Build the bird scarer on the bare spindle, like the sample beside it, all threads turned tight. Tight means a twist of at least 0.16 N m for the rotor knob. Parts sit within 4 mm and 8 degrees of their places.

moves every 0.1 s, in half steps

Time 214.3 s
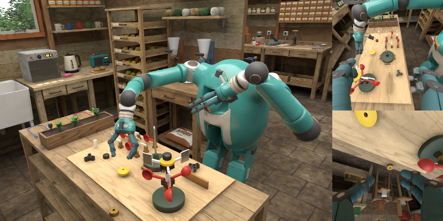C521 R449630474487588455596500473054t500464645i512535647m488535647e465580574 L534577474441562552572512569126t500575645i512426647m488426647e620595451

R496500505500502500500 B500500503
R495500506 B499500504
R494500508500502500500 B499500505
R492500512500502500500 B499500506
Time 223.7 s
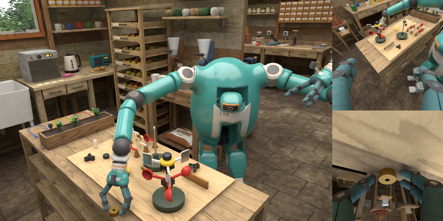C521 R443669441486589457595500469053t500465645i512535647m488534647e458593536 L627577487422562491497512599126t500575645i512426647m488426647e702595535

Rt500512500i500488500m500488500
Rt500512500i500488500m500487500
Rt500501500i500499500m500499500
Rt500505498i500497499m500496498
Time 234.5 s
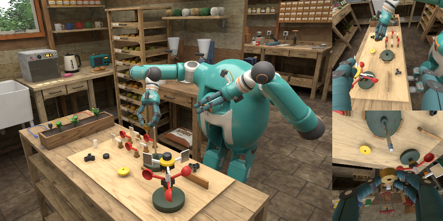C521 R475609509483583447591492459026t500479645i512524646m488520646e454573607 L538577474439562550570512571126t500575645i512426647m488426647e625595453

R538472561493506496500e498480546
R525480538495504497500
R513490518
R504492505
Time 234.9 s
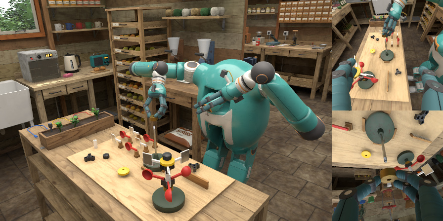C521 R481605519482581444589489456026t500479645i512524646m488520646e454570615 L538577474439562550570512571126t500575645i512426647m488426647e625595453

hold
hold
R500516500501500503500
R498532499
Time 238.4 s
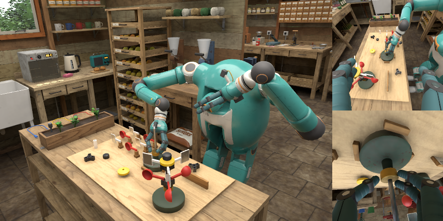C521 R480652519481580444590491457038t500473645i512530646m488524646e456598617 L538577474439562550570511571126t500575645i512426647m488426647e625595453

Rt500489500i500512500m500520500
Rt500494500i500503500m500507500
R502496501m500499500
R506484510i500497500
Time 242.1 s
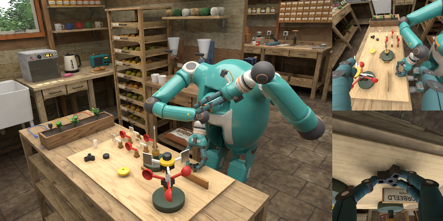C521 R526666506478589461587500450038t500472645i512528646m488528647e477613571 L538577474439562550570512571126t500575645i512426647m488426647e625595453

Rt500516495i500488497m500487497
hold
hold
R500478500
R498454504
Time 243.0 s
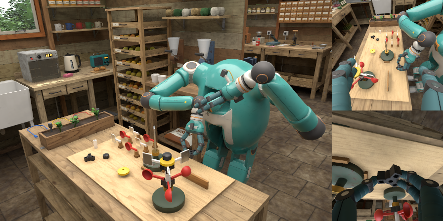C521 R521648513476589461585500447038t500473645i512528646m488528647e471604573 L539577474439562550570512571126t500575645i512426647m488426647e625595453

R442422560503512499500e446418546
R434418549503512499500e452422552
R430418534500512500500e461436557
R424418519500514500500
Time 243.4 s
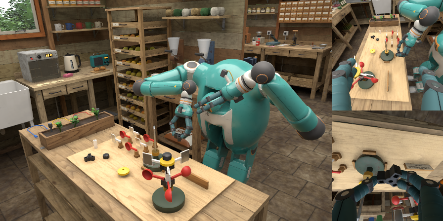C521 R507631524473589464580500440038t500473645i512528646m488528647e461589584 L538577474439562550570511571126t500575645i512426647m488426647e625595453

R419414503500514500500
R417418490502512501500
R419422478500512500500
R424428472500512500500
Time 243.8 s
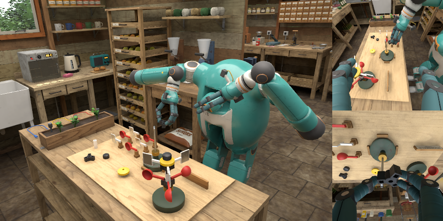C521 R490613523470590467573499432038t500473645i512528646m488528647e457577594 L538577474439562550570512571126t500575645i512426647m488426647e625595453

R441446476499508502500
R458462480499506502500
R479482489
hold
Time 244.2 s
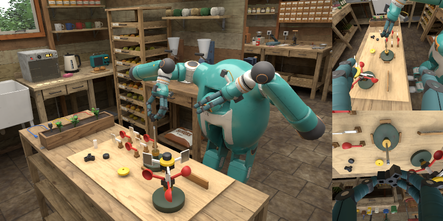C521 R481605518468589468570500429038t500473645i512528646m488528647e457573595 L538577474439562550570512571126t500575645i512426647m488426647e625595453

hold
hold
hold
R499516502
R499534502497498501500
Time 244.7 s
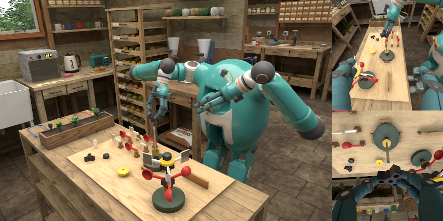C521 R480606519468589468570500429038t500473645i512528646m488528647e457573595 L539577474439562550570512571126t500575645i512426647m488426647e625595453

R497540501
R497538501497498501500
R500530500
R500524500
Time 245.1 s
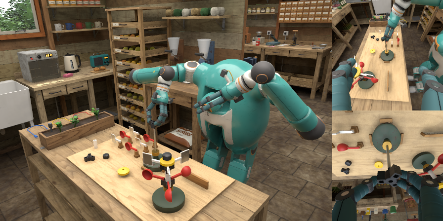C521 R480614519468589466571499430038t500473645i512528646m488528647e456578597 L538577474439562550570512571126t500575645i512426647m488426647e625595453

R500512500
hold
hold
R500500500
R500502500
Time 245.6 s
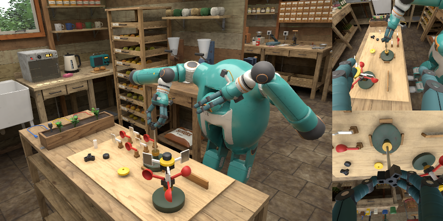C521 R480616519468589466571499430038t500473645i512528646m488528647e456579597 L538577474439562550570512571126t500575645i512426647m488426647e625595453

R500516500
R500534500
R500556500
R500572500
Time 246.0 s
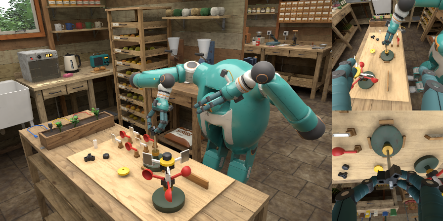C521 R480624519468589466571499430038t500473645i512528646m488528647e456583598 L538577474439562550570512571126t500575645i512426647m488426647e625595453

R500584500
R500586500
R500578500
R500566500
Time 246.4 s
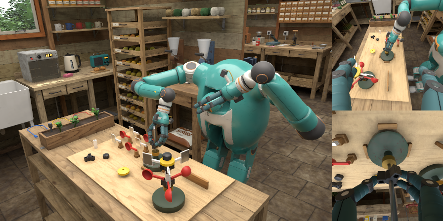C521 R480642519468589466571499430038t500473645i512528646m488528647e457593600 L538577474439562550570512571126t500575645i512426647m488426647e625595453

R500546500
R500528500
R501512498
hold
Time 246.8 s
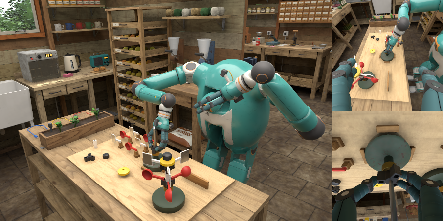C521 R480647519468588466571499430038t500473645i512528646m488528646e458597601 L539577474439562550570512571126t500575645i512426647m488426647e625595453

R500502500
hold
Rt500511497i500491498m500490498
Rt500504499i500497499m500497499
Rt500499500i500501500m500501500
Rt500498500i500502500m500502500
Rt500497500i500503500m500503500
Rt500496500i500504500m500504500
Rt500493500i500506500m500506500
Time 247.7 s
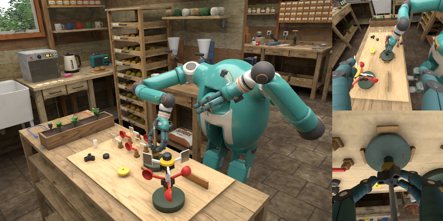C521 R480647519468589466571499430045t500469645i512531646m488531647e458597601 L538577474439562550570511571126t500575645i512426647m488426647e625595453

Rt500495500i500504500m500504500
hold
hold
R502498501
R505482507
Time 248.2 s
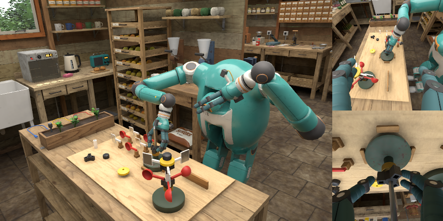C521 R480647519468589466571499430053t500464645i512534646m488534646e458597600 L538577474439562550570512571126t500575645i512426647m488426647e625595453

R512464515
R517442524
R519430537e490454511
R507426556503504499500
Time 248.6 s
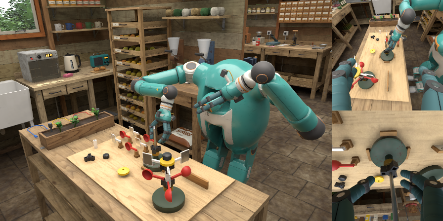C521 R484636524468588466571499430053t500464645i512534646m488534646e456590602 L538577474439562550570512571126t500575645i512426647m488426647e625595453

R488432570503506499500
R459446573502508496500
R433462571502512496500
R417478563502514496500
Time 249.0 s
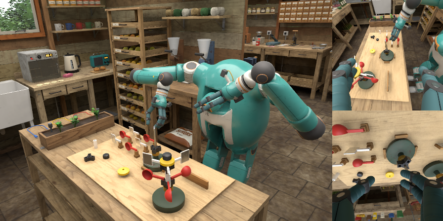C521 R476624539468589469567498426053t500464645i512534646m488535646e454580619 L539577474439562550570512571126t500575645i512426647m488426647e625595453

R408488556504514497500
R402496548504514497500
R400498545502514496500
R400500545501514498500
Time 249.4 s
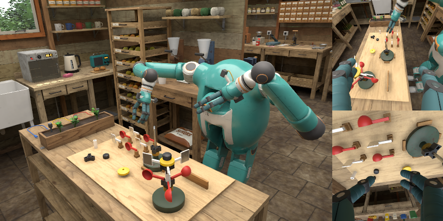C521 R456622550467591474559498419053t500464645i512534646m488535646e457574638 L538577474439562550570512571126t500575645i512426647m488426647e625595453

R398502544503514499500
R400506540503514499500
R399510537503514499500
R399520533503514499500
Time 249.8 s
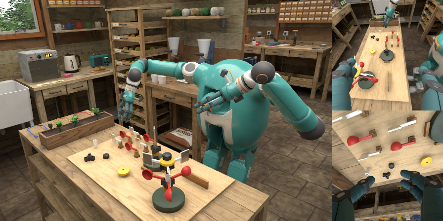C521 R434624559466592479550499413053t500464645i512534646m488535646e460571646 L539577474439562550570512571126t500575645i512426647m488426647e625595453

R400530527501514498500
R404540520500512500500e495516488
R402548514502512501500e490522477
R408554508502512501500
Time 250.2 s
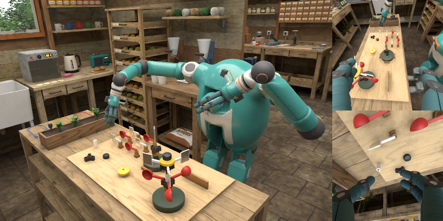C521 R413631564466592483542499409053t500464645i512534646m488535646e459575644 L539577474439562550570512571126t500575645i512426647m488426647e625595453

R412564504502512501500
R420566501502510501500
R434572501502508501500
R459564501
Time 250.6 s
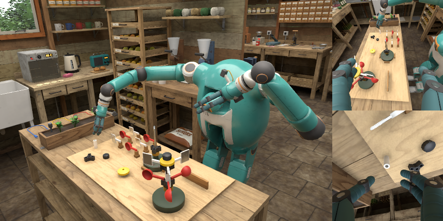C521 R396646565465593487535500406053t500464645i512534646m488535646e457584635 L538577474439562550570512571126t500575645i512426647m488426647e625595453

R482546500499502502500
R496524498
hold
hold
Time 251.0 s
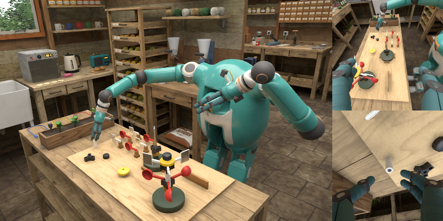C521 R394652565465593487534500406053t500464645i512534646m488535646e456587633 L539577474439562550570512571126t500575645i512426647m488426647e625595453

hold
R503518499t500504500i500496500m500496500
R507534499i500495500m500495500
R507542499t500505500
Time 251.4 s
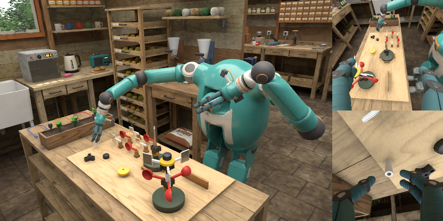C521 R394656565465593487534500406049t500467645i512532646m488532647e457589633 L538577474439562550570512571126t500575645i512426647m488426647e625595453

R507536499500502500500t500504500i500495500m500495500
R504522500t500504500i500495500m500495500
R503508499t500504500i500495500m500495500
Rt500502500i500499500m500498500
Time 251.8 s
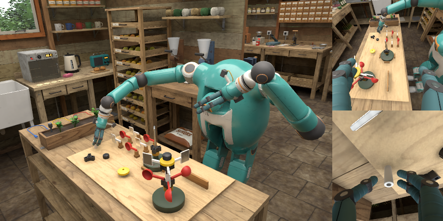C521 R395661565464593487533500406038t500471645i512527646m488527647e457591633 L538577474439562550570512571126t500575645i512426647m488426647e625595453

Rt500507499i500495499m500495499
Rt500504500i500495500m500495500
Rt500504500
Rt500503501i500496501m500496501
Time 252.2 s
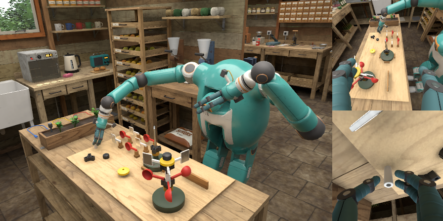C521 R395661565464593487533500406029t500476645i512522646m488522646e457591633 L538577474439562550570512571126t500575645i512426647m488426647e625595453

Rt500504500i500496500m500496500
Rt500504500i500495500m500495500
Rt500505500i500495500m500495500
Rt500504500i500495500m500495500
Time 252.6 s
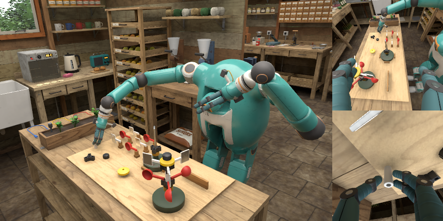C521 R395661565464593487533500406020t500481645i512517647m488517647e457591633 L538577474439562550570512571126t500575645i512426647m488426647e625595453

Rt500504500i500495500m500495500
Rt500504500i500495500m500495500
Rt500504500i500495500m500495500
Rt500499500i500495500m500500499
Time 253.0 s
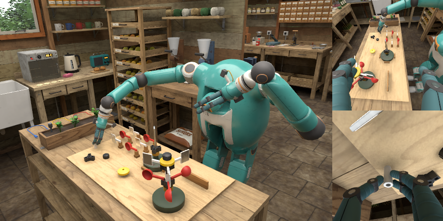C521 R395661565464593487533500406012t500484646i512513647m488514647e457591633 L538577474439562550570512571126t500575645i512426647m488426647e625595453

Rt500502499i500499499m500497499
Rt500506498i500497498m500495498
Rt500511496i500495497m500492497
Rt500508497i500496498m500494498
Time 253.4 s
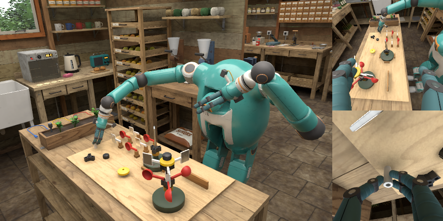C521 R395661565464593487533500406010t500485645i512511646m488513647e457591633 L538577474439562550570512571126t500575645i512426647m488426647e625595453

hold
Rm500493498
Ri500496499
hold
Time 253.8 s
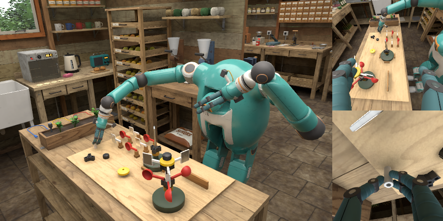C521 R395661565464593487533500406010t500485645i512511646m488513647e457591633 L538577474439562550570512571126t500575645i512426647m488426647e625595453

R500496500m500492497
R500478500t500507497
R503456499500498500500
R519436490501494498500
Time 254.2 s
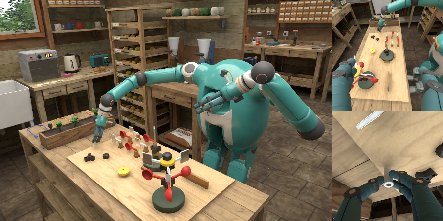C521 R396656565464593487534500406009t500485645i512511646m488513647e457589634 L538577474439562550570512571126t500575645i512426647m488426647e625595453

R542428477501488498500i500495498
R564432464501480498500t500508497
R582444455502474496500
R588452453504472497500m500491497e499474497
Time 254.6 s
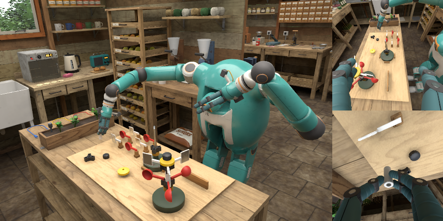C521 R408642558468593484546500411009t500486645i512511646m488513647e457583636 L539577474439562550570512571126t500575645i512426647m488426647e625595453

R589452452502472496500t500509497e497476492
R590450450502472496500e497480489
R590454453502472496500
R589450452501472498500
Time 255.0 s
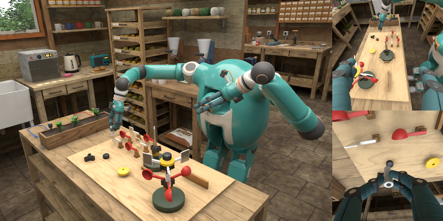C521 R428632547473594479563501423009t500486645i512511646m488513647e456579633 L538577474440562550570511571126t500575645i512426647m488426647e625595453

R590450453498472499500
R590454453498472499500
R591452451498472499500
R590452450498472499500
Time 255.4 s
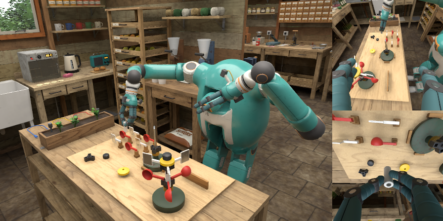C521 R447622537478594473578500437009t500486645i512511646m488513647e455577626 L538577474439562550570512571126t500575645i512426647m488426647e625595453

R589450452500472500500
R588452453500474500500
R591452451497472501500
R590452453497472501500
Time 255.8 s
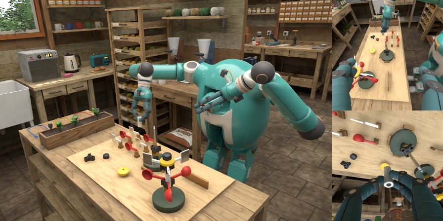C521 R466611526484593468589500455009t500486645i512511646m488513647e454575614 L538577474439562550570512571126t500575645i512426647m488426647e625595453

R584454456497474501500
R566464465497480501500e505480451
R546476477497486501500
R522488489
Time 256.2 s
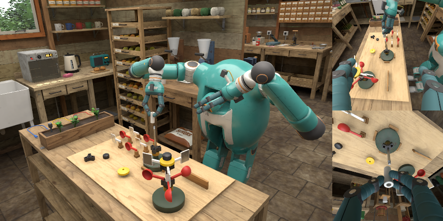C521 R481603518488593464595501469009t500486645i512511646m488513647e455571602 L539577474439562550570511571126t500575645i512426647m488426647e625595453

hold
hold
hold
R500500500
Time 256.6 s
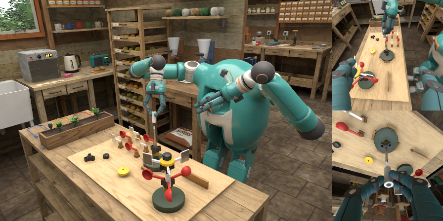C521 R481603518488593464595500469009t500486645i512511646m488513647e455571602 L538577474439562550570512571126t500575645i512426647m488426647e625595453

R500506500504500497500
R497518501508500493500
R496526500509500491500
R496528500507500495500
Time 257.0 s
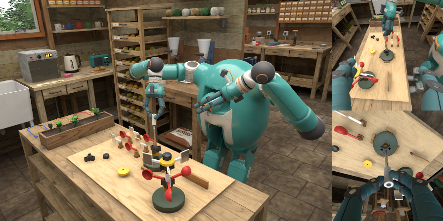C521 R481607518492595469595498469009t500486645i512511646m488513647e455572601 L538577474439562550570512571126t500575645i512426647m488426647e625595453

R498524499504500497500
R500520500503500499500m500490496
R500512500
hold
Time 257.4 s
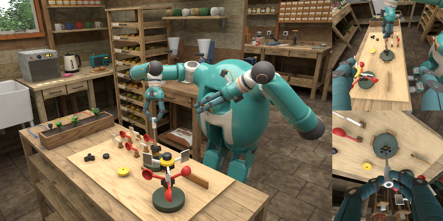C521 R481610518493595471595497469009t500486645i512511646m488513647e455574601 L538577474439562550570512571126t500575645i512426647m488426647e625595453

hold
hold
R500514500
R500530500
R500548500
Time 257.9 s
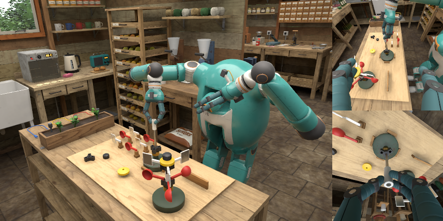C521 R481614518493595471595498469009t500486645i512511646m488513647e455576601 L539577474439562550570512571126t500575645i512426647m488426647e625595453

R498560499
R500572500
R500574500
R500564500
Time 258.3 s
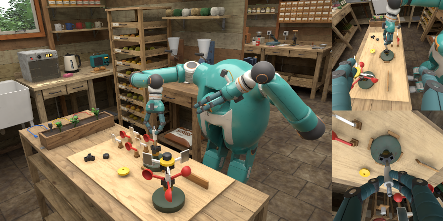C521 R481628518493595471595497469009t500486645i512511646m488513647e455584603 L538577474439562550570512571126t500575645i512426647m488426647e625595453

R500550500
R500534500
R500522500
R500512500
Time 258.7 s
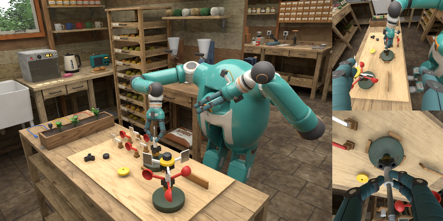C521 R481636518493595471595497470009t500486645i512511646m488513647e456588603 L538577474439562550570512571126t500575645i512426647m488426647e625595453

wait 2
Rt500506497i500497499m500493497
Rt500502499i500499500m500497499
Rt500499500i500501500m500501500
Rt500498500i500502500m500502500
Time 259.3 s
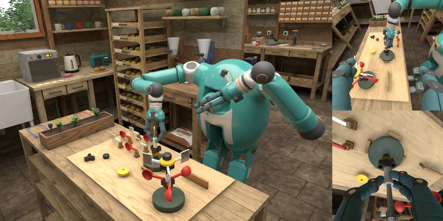C521 R481636518493595470595497470011t500485645i512511646m488513647e456588603 L538577474439562550570511571126t500575645i512426647m488426647e625595453

Rt500497500i500504500m500503500
Rt500496500i500505500m500504500
Rt500494500i500508500m500507500
Rt500496500m500505500
